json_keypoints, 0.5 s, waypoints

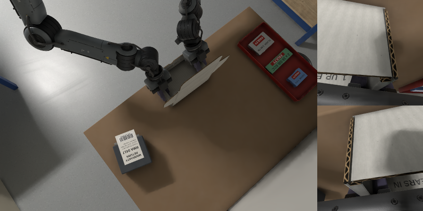R 543 -105 22, 50 -1 -87, 2 100 -1, 14. L 548 97 26, 54 6 -84, 2 100 8, 17. Base. Camera 730 -296 939, -18 15 -97, 63 78 0
{"right": {"points": [482.8, -103.4, 125.8, 542.5, -121.9, 21.9, 543.0, -88.2, 21.7]}, "left": {"points": [483.2, 90.2, 126.8, 548.9, 115.2, 27.8, 548.1, 78.8, 24.8]}, "base": [0.0, 0.0, 0.000]}

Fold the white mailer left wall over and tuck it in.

{"right": {"points": [479.0, -104.6, 116.6, 539.5, -122.2, 13.3, 539.9, -90.8, 13.0]}, "left": {"points": [480.8, 88.6, 106.3, 546.5, 115.7, 8.0, 545.8, 80.8, 4.2]}}
